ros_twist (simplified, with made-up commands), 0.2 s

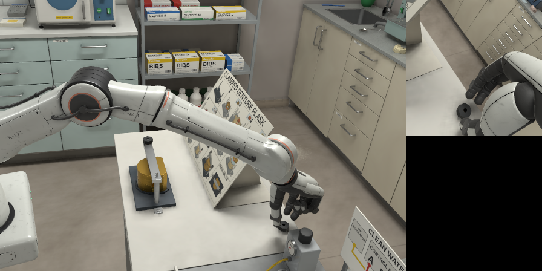R 816 -229 51, -2 -1 -100, 95 31 -2, 37, tips 21 37 177, 34 95 178, 9 96 178, -14 57 94, -30 55 85. Base. Camera 225 -909 824, 37 77 -52, 91 -40 6

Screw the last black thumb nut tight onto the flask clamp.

twist: {linear: {x: 0.004, y: -0.005, z: -0.034}, angular: {x: 0.00, y: -0.01, z: 0.02}}
gripper: {position: 0.038}
thumb: {thumb_x: 0.000, thumb_y: 0.000, thumb_z: 0.000}
index: {index_x: 0.000, index_y: 0.000, index_z: 0.000}
middle: {middle_x: 0.000, middle_y: 0.000, middle_z: 0.000}
ring: {ring_x: 0.000, ring_y: 0.000, ring_z: 0.000}
little: {little_x: 0.000, little_y: 0.000, little_z: 0.000}
cmd_vel: {linear: {x: 0.000, y: 0.000}, angular: {z: 0.00}}
